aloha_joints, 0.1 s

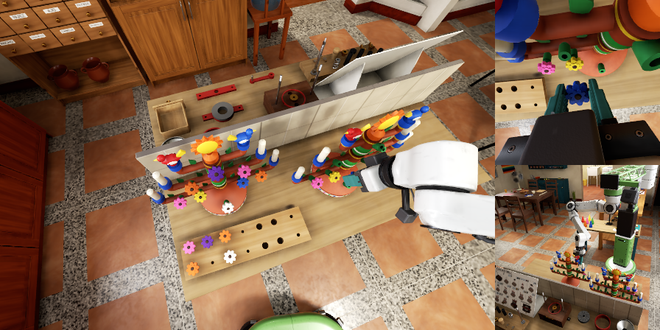R joints 83 86 -136 136 33 -53 58, 673 -116 201, 29 8 -95, 27 -96 0, 34. Torso joints 599. Base. Head -6 65. Camera 502 189 717, 42 -4 -91, -10 -99 0
[1.444, 1.499, -2.379, 2.382, 0.583, -0.926, 1.019, 0.36, 0.599, 0.000, 0.000, 0.000, -0.101, 1.138]

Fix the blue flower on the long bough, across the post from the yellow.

[1.599, 1.508, -2.396, 2.305, 0.515, -0.729, 0.885, 0.30, 0.599, 0.000, 0.000, 0.000, -0.099, 1.138]
